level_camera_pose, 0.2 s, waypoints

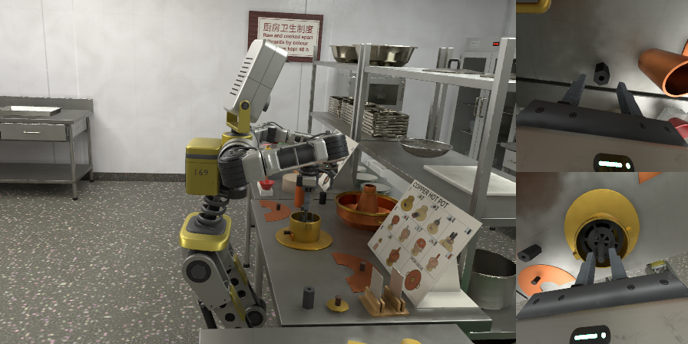R 210 551 1544, 0 100 0, -8 0 -100, 25. L 341 604 1963, 0 100 0, -100 0 -1, 56. Base. Camera 690, 1 27 96, 100 -5 0
R553638636500600500492500400025 L585651741500600500400500499056 B500500500

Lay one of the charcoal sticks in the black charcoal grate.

R553633634499600500493500400025 L585656741500600500400500499056
